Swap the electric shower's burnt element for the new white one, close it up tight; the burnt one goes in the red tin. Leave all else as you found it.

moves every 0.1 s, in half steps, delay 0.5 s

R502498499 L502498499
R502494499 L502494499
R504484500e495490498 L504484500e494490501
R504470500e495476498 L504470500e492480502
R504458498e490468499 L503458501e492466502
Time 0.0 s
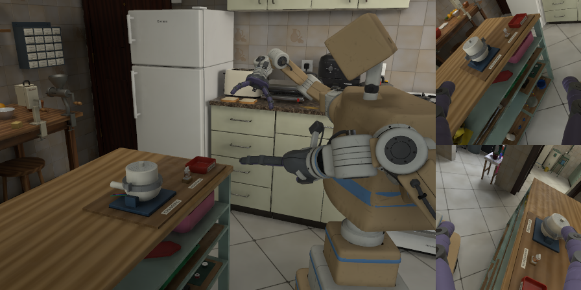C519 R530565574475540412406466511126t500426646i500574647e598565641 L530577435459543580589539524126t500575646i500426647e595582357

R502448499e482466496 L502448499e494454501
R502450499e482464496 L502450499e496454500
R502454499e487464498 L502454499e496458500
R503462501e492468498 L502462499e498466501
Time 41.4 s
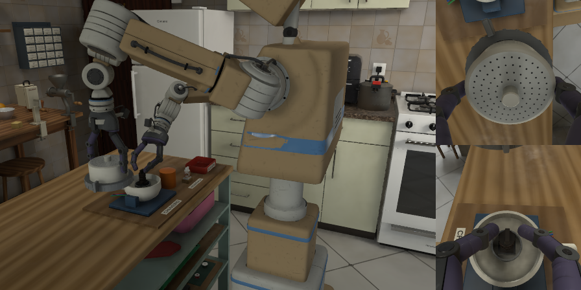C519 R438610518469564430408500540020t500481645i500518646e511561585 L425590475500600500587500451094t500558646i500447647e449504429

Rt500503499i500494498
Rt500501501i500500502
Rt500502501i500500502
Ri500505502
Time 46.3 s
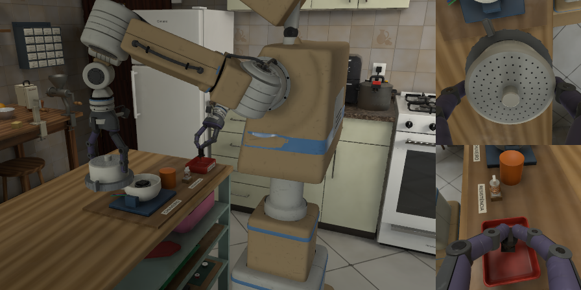C519 R482615587457564436417500555000t500494645i500511645e566562626 L425589476500600500587500451094t500558646i500447647e449504430

hold
hold
Rt500512494i500481491
Rt500504498i500493497
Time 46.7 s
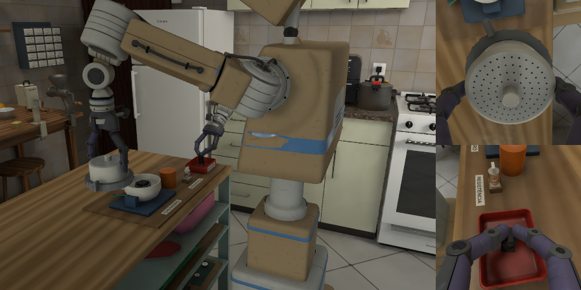C519 R482622587458564436417500555000t500494645i500511645e565564625 L425589476500600500587500451094t500558646i500447647e449504430

Rt500499500i500501500
R503494497t500497500i500503500
R503482497t500495500i500505500
R500468494t500487500i500510500
R491454476502496499500t500489501i500507501
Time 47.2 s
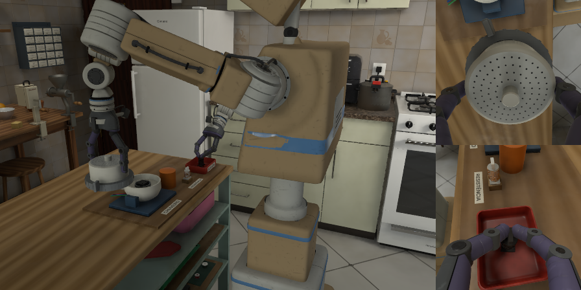C519 R482624587457564436417500555000t500494645i500511645e565564625 L425589476500600500587500451094t500558646i500447647e449504430

R483448453502492499500i500503501
R474466427502488499500i500500501
R468488410501484497500
R466498404503484497500
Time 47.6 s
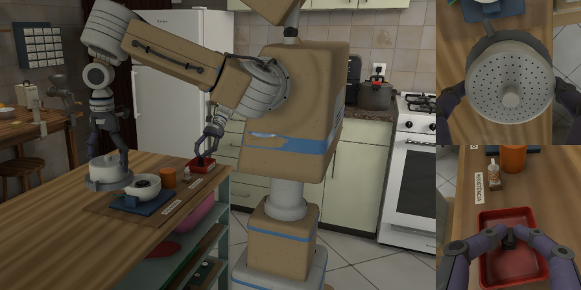C519 R483623587457564436417500555007t500491645i500514645e566564625 L425590476500600500587500451094t500558646i500447647e449504430

R468500410504486499500
R480500433502488499500
R487498458
R494496479500498500500
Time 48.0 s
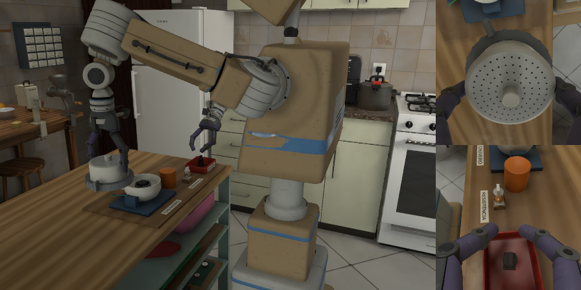C519 R479615578461565435414499551024t500480646i500520646e560563624 L425589476500600500587500451094t500558646i500447647e449504430

R500496494
hold
hold
hold
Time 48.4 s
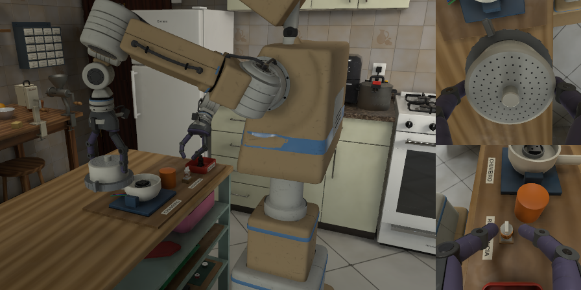C519 R472615560470567432409500541023t500480646i500520647e546567618 L425590476500600500587500451094t500558646i500447647e449504430

hold
R504498499
R504498501
hold
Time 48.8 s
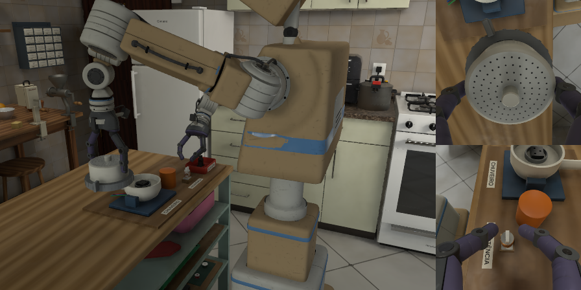C519 R471615557470567432408500540023t500480646i500520647e545567617 L425589476500600500587500451094t500558646i500447647e449504429

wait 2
R501506496t500501500i500497499
R500516494t500508498i500488496
R499528490t500502499i500497499
R499534490t500508497i500488496
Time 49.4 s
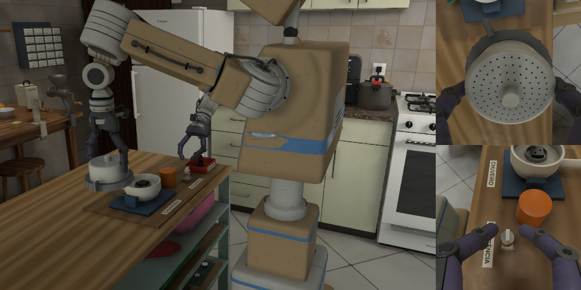C519 R472615557470567432409500540023t500480646i500520647e545567617 L425590476500600500587500451094t500558646i500447647e449504429

R499526492t500500501i500502502
R501516496t500504499i500494498
Rt500498502i500505503
R504500499
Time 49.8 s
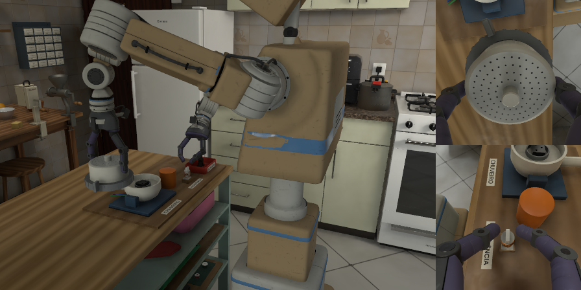C519 R471617557470567432408500540018t500482646i500516646e545568617 L425590476500600500587500451094t500558646i500447647e449504429

hold
hold
Rt500504500i500495500
Rt500505500
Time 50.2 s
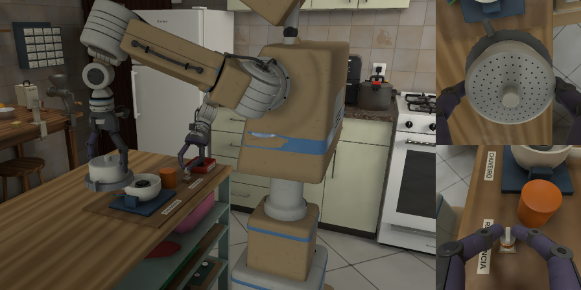C519 R471624555470567432408500540007t500487644i500510644e544571615 L425590476500600500587500451094t500558646i500447647e449504429

Rt500505500i500494500
Rt500505500i500495500
Rt500501500i500499500
Rt500505498i500491496
Rt500510495i500483491
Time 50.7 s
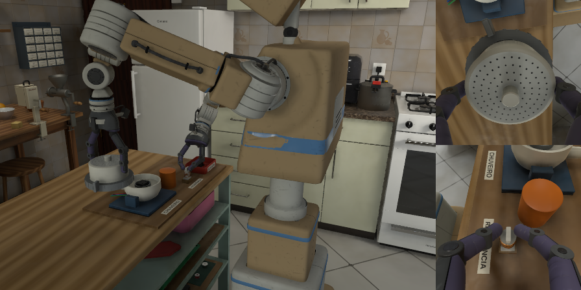C519 R471624555470567432409500540012t500486646i500514647e544571614 L425590476500600500587500451094t500558646i500447647e449504429

R502496499t500515492i500477487
R501488497t500514493i500479489
R501476497t500514493i500478489
R502464499
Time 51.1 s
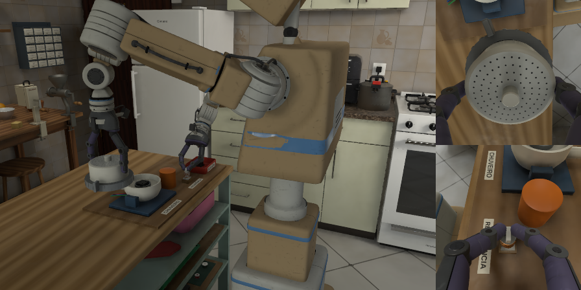C519 R471624555470567432409500540003t500490646i500510648e544571614 L425590476500600500587500451094t500558646i500447647e449504429

R502452499
R501428497500498500500
R494414489
R476422468e456466495
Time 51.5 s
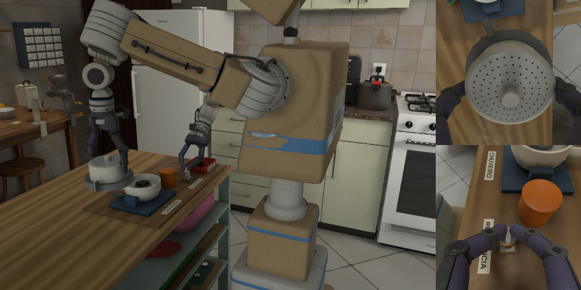C519 R471623555470567432409500540000t500491645i500508646e544571615 L425590476500600500587500451094t500558646i500447647e449504429

R457444445e436474476
R443470431
R437488425
R436496423
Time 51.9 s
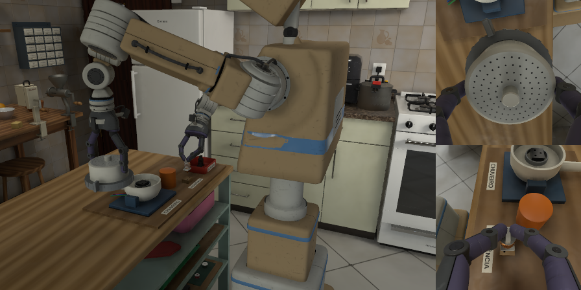C519 R471613555470567432408500540000t500491645i500508646e543567617 L425590476500600500587500451094t500558646i500447647e449504429

R436496423
R438496422
R440500426
R448510438
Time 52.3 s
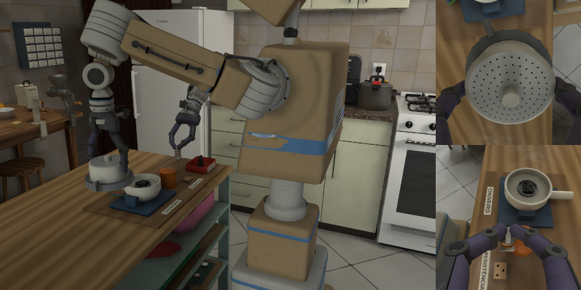C519 R464601547471567432408500540000t500491645i500508646e531562612 L425590476500600500587500451094t500558646i500447647e449504430

R462520454
R480526475
R496524495
R503516503
